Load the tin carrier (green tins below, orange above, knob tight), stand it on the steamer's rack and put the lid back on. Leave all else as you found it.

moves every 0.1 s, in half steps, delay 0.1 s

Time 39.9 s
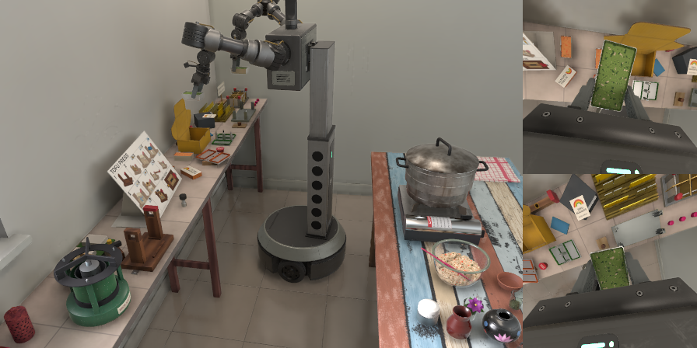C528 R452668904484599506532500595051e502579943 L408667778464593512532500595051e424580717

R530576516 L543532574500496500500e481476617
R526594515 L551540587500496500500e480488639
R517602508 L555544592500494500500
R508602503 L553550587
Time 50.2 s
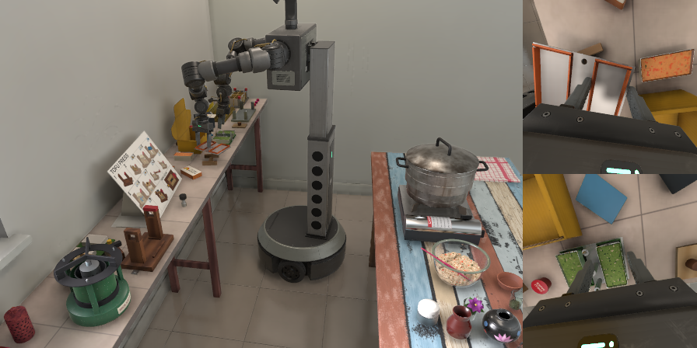C528 R428731849482598503519500598060e459627893 L411730773496598482417507556064e414624738

R525406543501504504500 L522406547498530498500e493434537
R533418559501504506500 L532434565498536498500e494450562
R543434574501506506500 L540464582498538500500e498474582
R549454587501506506500 L546490595500540500500e502496597
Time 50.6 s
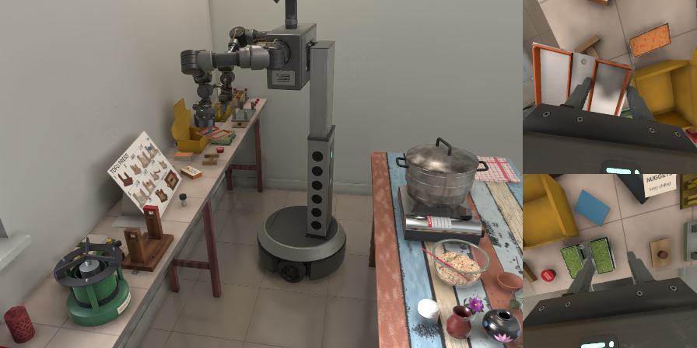C528 R434715860478597505523500597060e462615906 L417716784492598483432507573064e413614748

R553470593503506506500 L548496599500540500500
R554482596503506506500e548476583 L548498599500540498500
R558488596503506506500e558480586 L550500597498540498500
R556486596501506506500 L550498597498540498500e527492608
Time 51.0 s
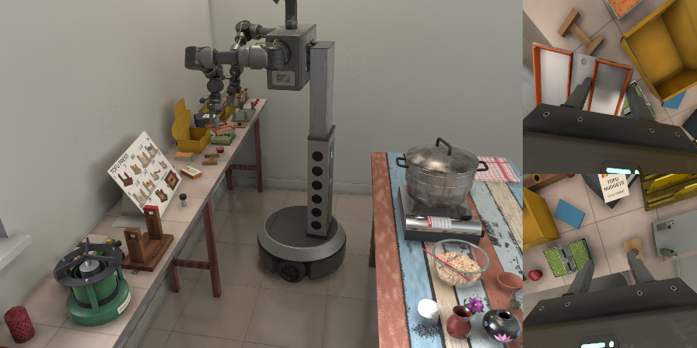C528 R445710878474596507527500596060e472609923 L426716804488598485455508589064e416615768

R556488596501504506500 L550498597500540500500e533480607
R556488596501504506500 L548496599500540500500e540484602
R556486596503506506500 L550498599500542500500e544496596
R550488583503506504500 L550498597500540500500e545498588
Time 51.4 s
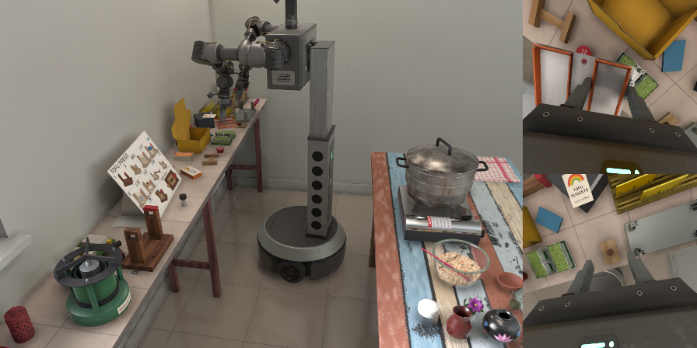C528 R456708897470595509530500595060e488608941 L436716823484598489481508598064e423613788

R540490568501504504500 L548498595500540500500e546508580
R526494546e567514547 L544514586500538500500
R517494528502502502500e545520530 L535538571500536500500
R508496513 L526554552500530500500e533552540
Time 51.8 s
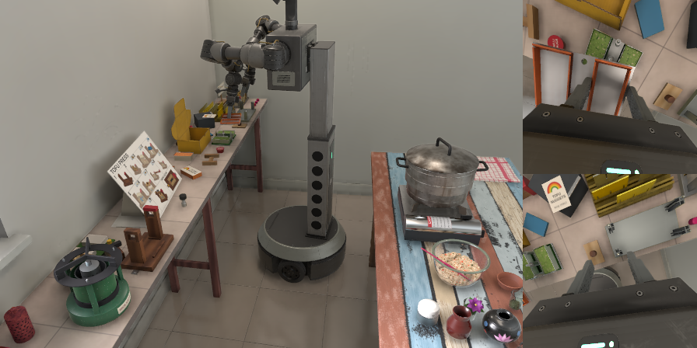C528 R462706908468594511532500595060e502609951 L444719841481598494508508599064e432616802

L515556528500522500500e518558516
R498500500 L505550511500512498500e511554507
L502546502500506500500e505552495
L502536500e505546495
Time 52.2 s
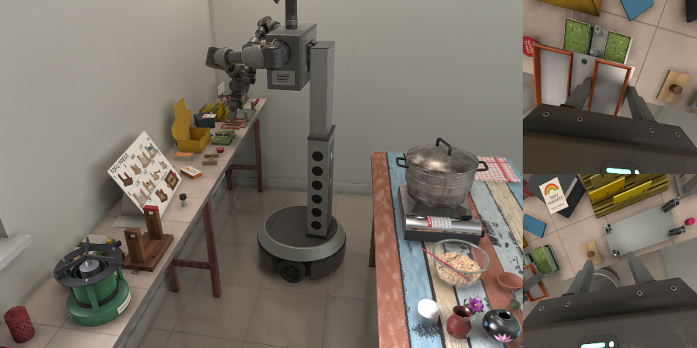C528 R462706908468594511532500595060e503610951 L446730845481598496519508598064e435627805

L502524500
L500514500
hold
hold
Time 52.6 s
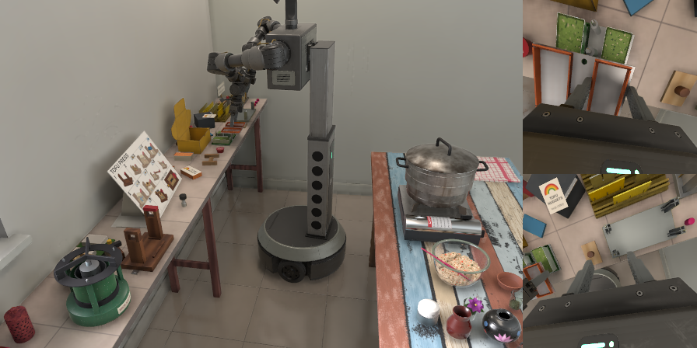C528 R462706909468594511532500595060e503610951 L446734845481598496519508598064e435632804

hold
L500496498498500500500
hold
L494498501
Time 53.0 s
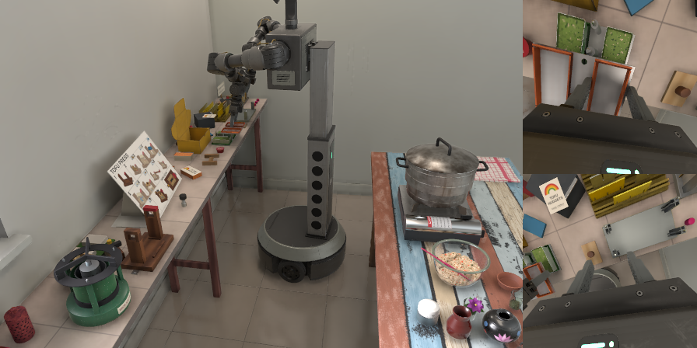C528 R462706909468594511532500595060e503610951 L446734845481598496519508598064e435632804

L481500504
L463500503
L449500508
L440500509e492510487
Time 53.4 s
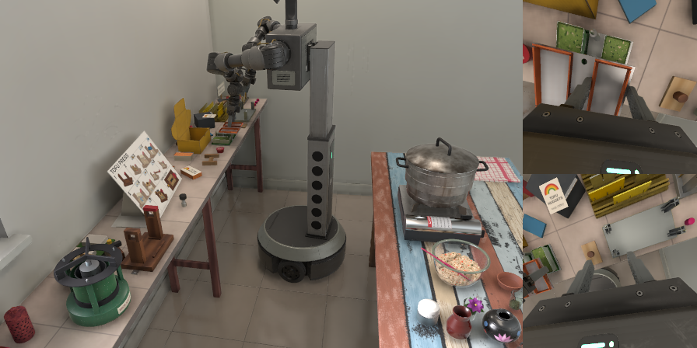C528 R462706909468594511532500595060e503610951 L440734846481598496519508598064e435631803

L440502509e494516487
L455508504
L473514503
L492518501
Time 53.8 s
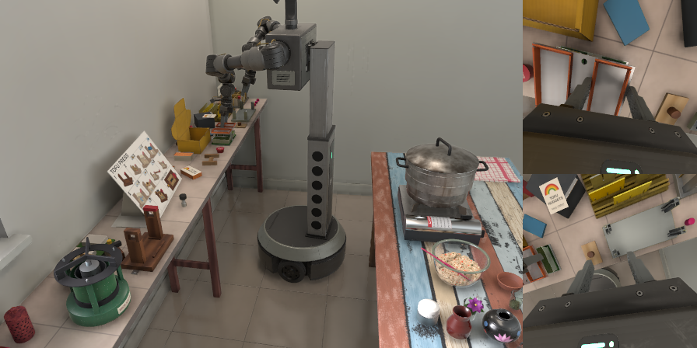C528 R462706909468594511532500595060e503610951 L431736847481598495519508598064e434634801

L500514500
L502508500
hold
hold
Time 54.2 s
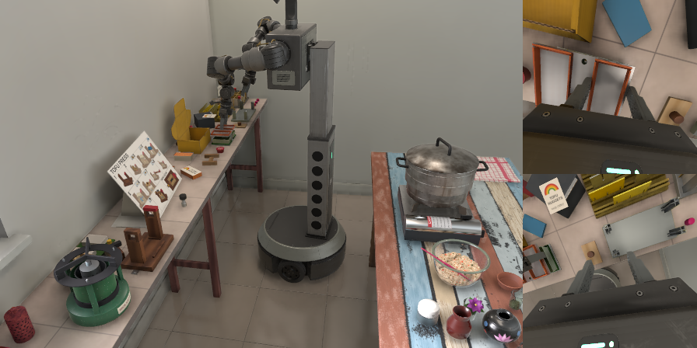C528 R462706909468594511532500595060e503610951 L431738848481598496519508598064e435636801

hold
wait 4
L502504498
L502512498
L502514498
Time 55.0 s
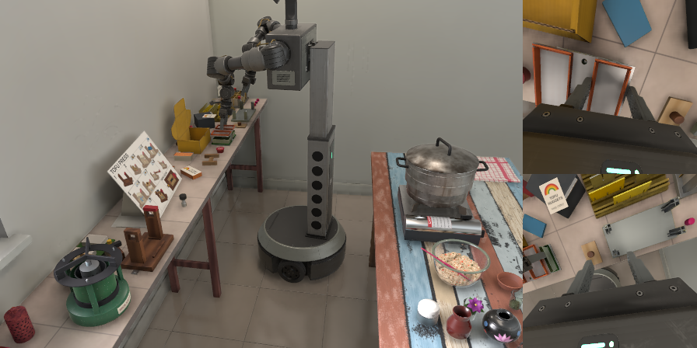C528 R462706909468594511532500595060e503610951 L431739848481598496519508598064e435637801

L500510500e503516494
Le501512494
hold
hold
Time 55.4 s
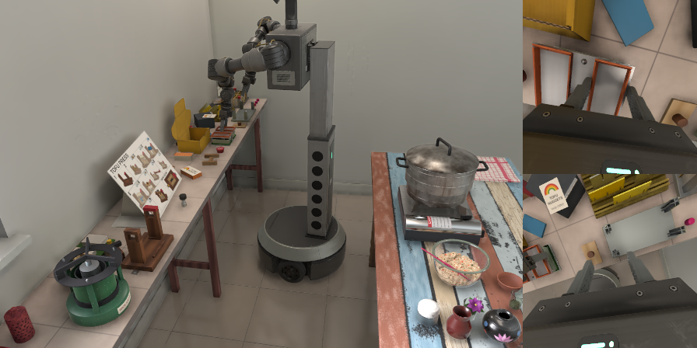C528 R462706909468594511532500595060e503610951 L431741848481598496519508598064e435640801

hold
L500500498500500500510
L500500498500500500505
hold
hold
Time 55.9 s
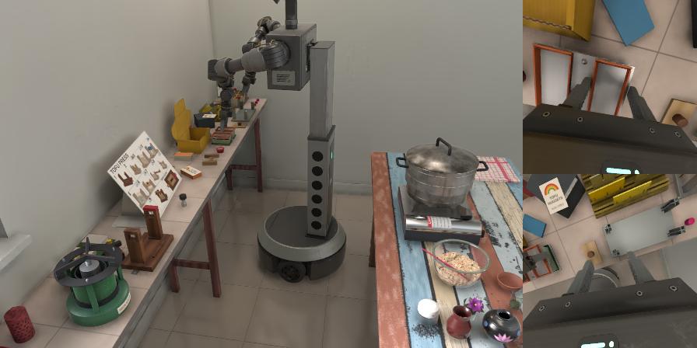C528 R462706909468594511532500595060e503610951 L431741847481598496519508598069e435639800

hold
hold
L500490500
L500472500
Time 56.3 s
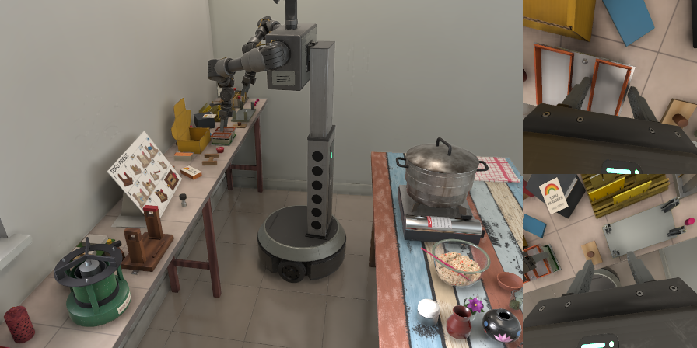C528 R462706909468594511532500595060e503610951 L431741847481598496519508598069e435639801

L498446498
L497422494
L492406483502500502500
L484402468501500504500e462412465
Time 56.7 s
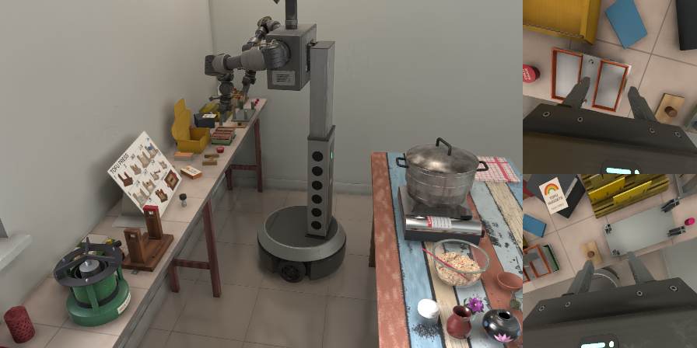C528 R462706909468594511532500595060e503610951 L430727846481598496519507598069e430630798

L469420444501500504500e458414450
L456454418501500504500e453436426
L448482401503498504500e450468403
L445496392503498504500e453484393
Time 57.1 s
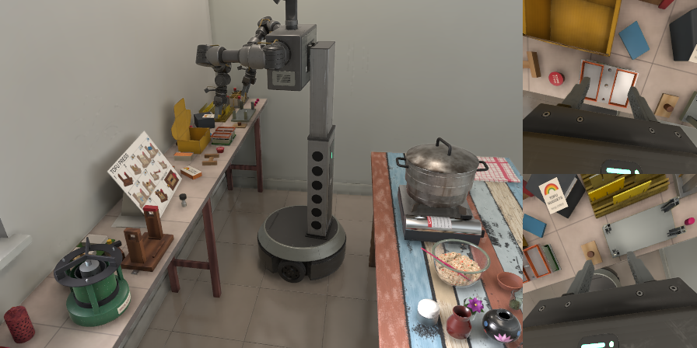C528 R463706909468594511532500595060e503610951 L422716832477597498519506598069e421617784

L445500394503500504500e461492392
L445500396503500506500e468498389
L447500396503500506500e471502379
L449500397503498504500e481498383
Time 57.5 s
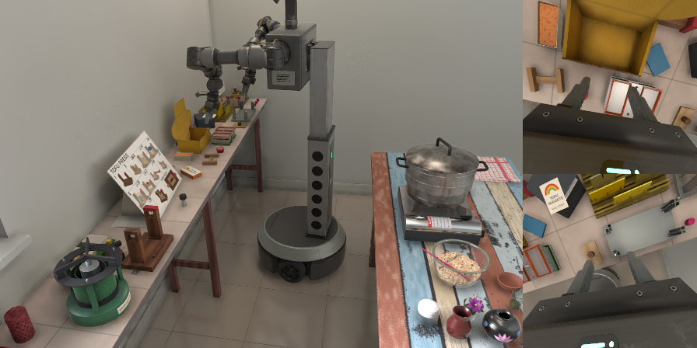C528 R462706909468594511532500595060e503610951 L411716811473596501518504598069e414616762

L447500396503498504500
L443500394503498506500
L445500396503500506500
L445498394503500506500
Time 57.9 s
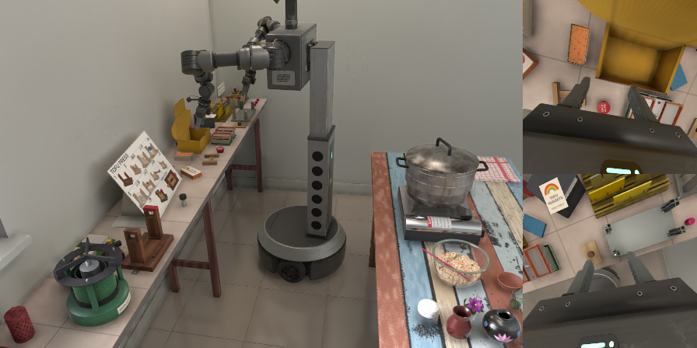C528 R462706909468594511532500595060e503610951 L401716791470595503517502599069e413616739

L448510403503500504500
L453534411503498504500e518518407
L464554431503498504500e516530436
L479562459503500504500
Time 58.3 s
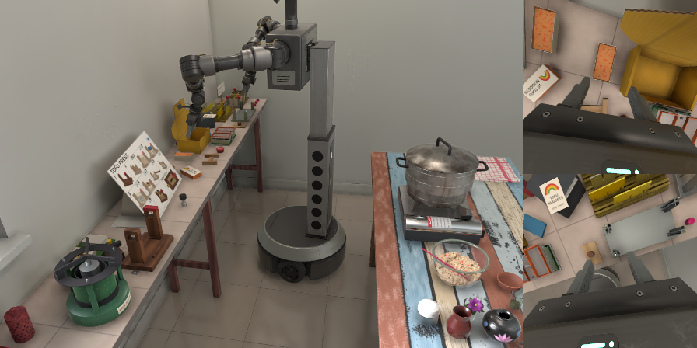C528 R462706908468594511532500595060e503610951 L391722773467594505516501599069e416619720

L490554483
L497536494
L498516498500500502500
L500504500
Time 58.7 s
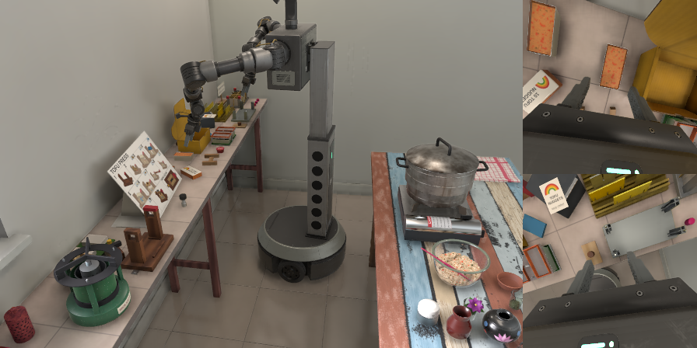C528 R462706909468594511532500595060e503610951 L390729771466594506517500599069e418624718

hold
hold
hold
L494512501500500500503
L488528502
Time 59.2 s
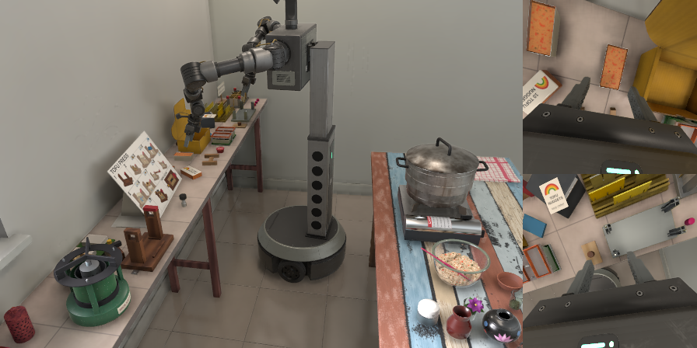C528 R462706909468594511532500595060e503610951 L390730771465594506517500599069e418625718

L481548504
L477560505
L479562503
L486556502
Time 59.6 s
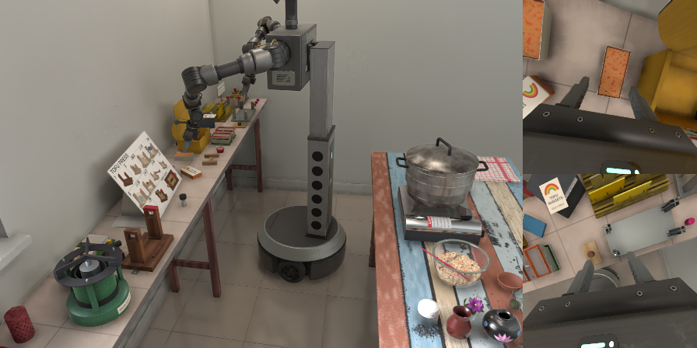C528 R462706909468594511532500595060e503610951 L385741772465594506517500599072e418633722

L496546501
L500538500
L500526498e508528499
L500516500e506520497
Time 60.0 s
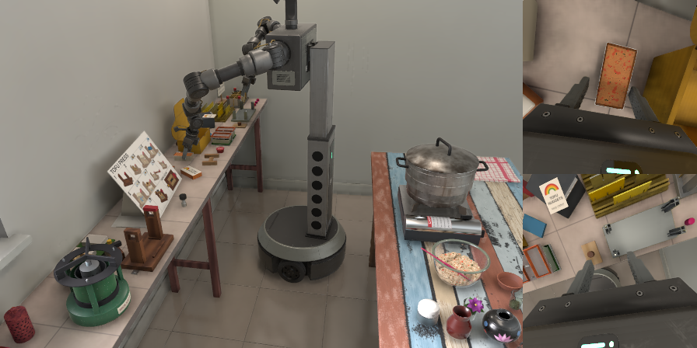C528 R462706909468594511532500595060e503610951 L385749772465594506517500599072e419639724

L500508500e505512495
hold
hold
hold
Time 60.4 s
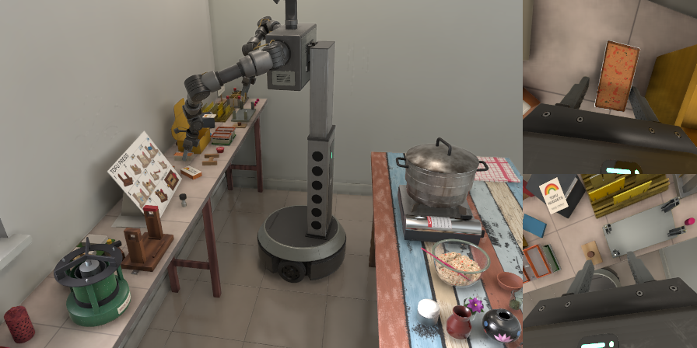C528 R462706909468594511532500595060e503610951 L385750772465594506517500599072e419640724

hold
L500500500500498500476
hold
hold
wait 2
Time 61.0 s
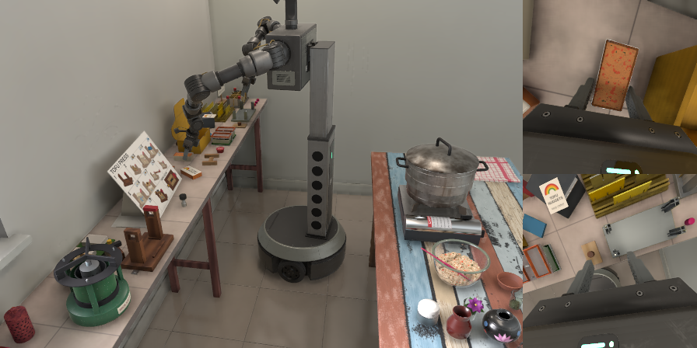C528 R462706909468594511532500595060e503610951 L385750772465594506516500599052e419640724

hold
L500498500500500500494
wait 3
L500496500
L500484500
L500464500
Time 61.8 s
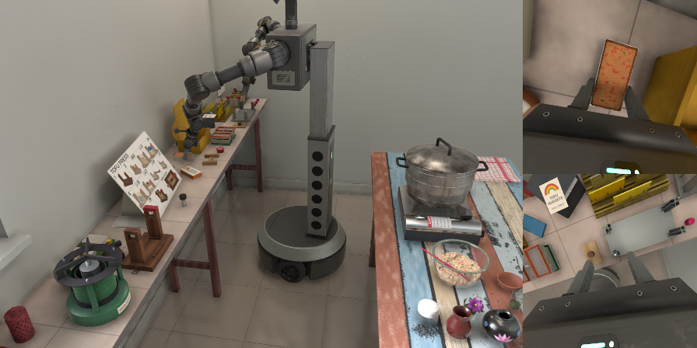C528 R462706909468594511532500595060e503610951 L385749772465594506516500599052e419640724

L502436500
L506412499
L519396496
L533390494
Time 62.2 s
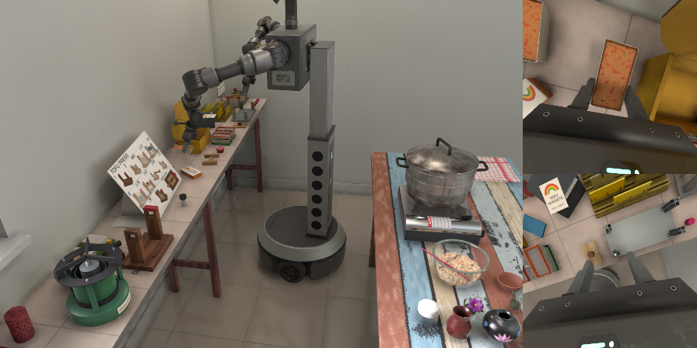C528 R462706909468594511532500595060e503610951 L386734771465593506516500599052e418630718

L547392494e500428470
L559398499e498430482
L568414519e491440511
L575434546
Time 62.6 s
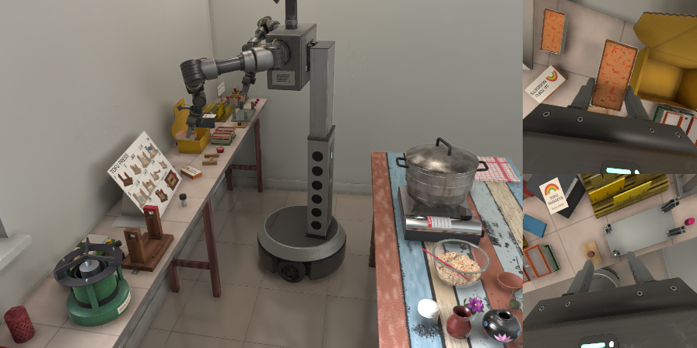C528 R462706908468594511532499595060e503610951 L397714772465593506516500599052e418617715

L569470575498502500500
L563500595
L557522606
L555526608500502500500e487524635
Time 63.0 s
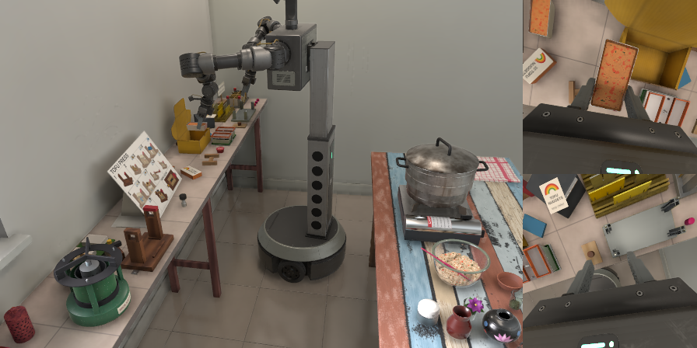C528 R462706909468594511532500595060e503610951 L409712788465593505517501599052e413617736

L553528606e497526633
L553526604502502500500e508528626
L553526604e519514633
L555526606e527506636
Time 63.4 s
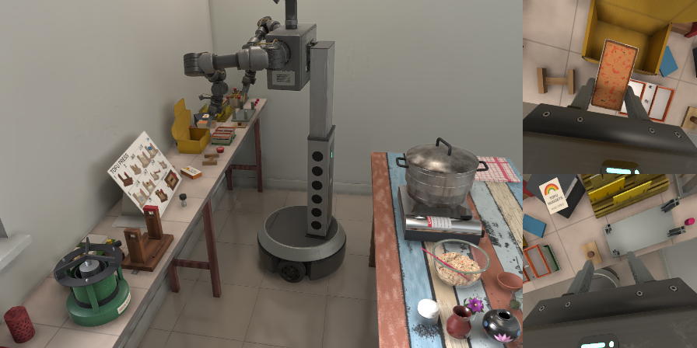C528 R462706908468594511532499595060e503610951 L420718809465594506518500598052e415622762

L551526603500502500500e536510628
L553528604e542526614
L551526603500502500500e547530605
L552524599e552532597
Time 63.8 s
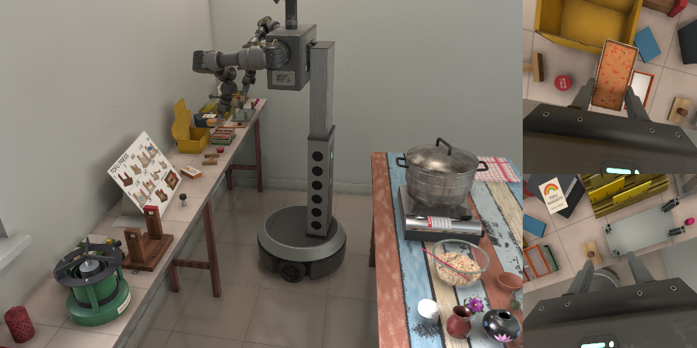C528 R462706909468594511532500595060e503610951 L429723827466594506518500598052e420624780

L544520586e548524581
L536516569
L522510545502502500500
L513506524
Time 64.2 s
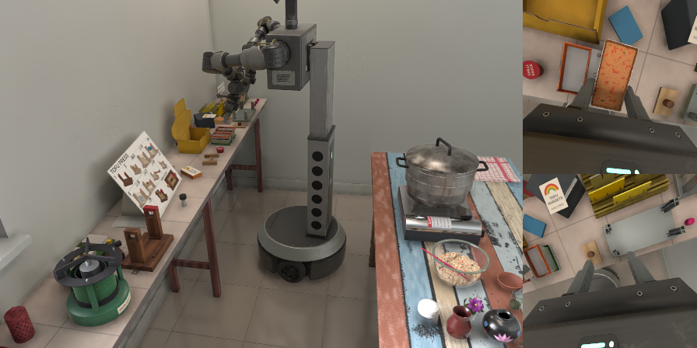C528 R462706909468594511532500595060e503610951 L438727845466594506519500598052e431630799

hold
L502500502
L500498500
hold
